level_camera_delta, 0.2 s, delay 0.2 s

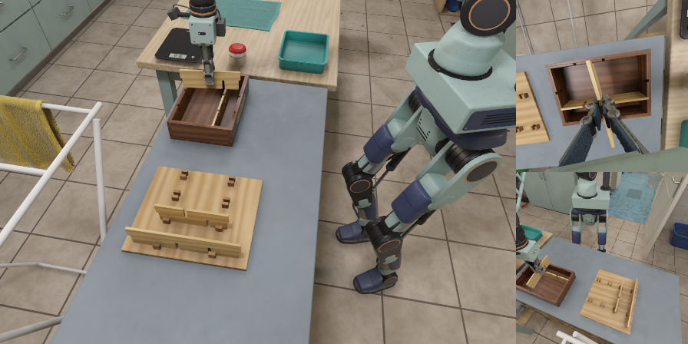R -121 587 848, 1 100 -1, 4 1 100, 5. Base. Camera 720, 2 76 65, 100 -2 0

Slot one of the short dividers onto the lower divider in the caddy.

R500517512501513498495 B500500500
